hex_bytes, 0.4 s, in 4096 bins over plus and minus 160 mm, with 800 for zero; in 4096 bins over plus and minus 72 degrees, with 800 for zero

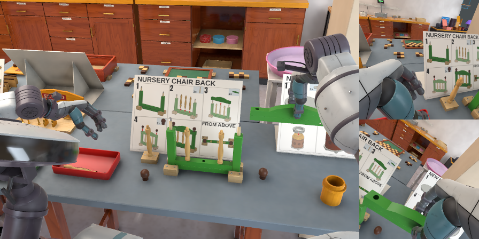R 336 528 891, 0 100 0, 19 0 98, 18, tips 22 39 152, 33 78 154, 9 77 154. L -310 677 1028, 60 79 -12, -19 0 -98, 36, tips 21 -30 153, 34 -87 155, 9 -86 154. Camera 1634, -1 53 85, 100 2 0

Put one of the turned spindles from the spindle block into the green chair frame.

803802800800800800F7C7F37F180D800800800800800800C596BF8B57FF5E77F6B32800800800800800800800800800
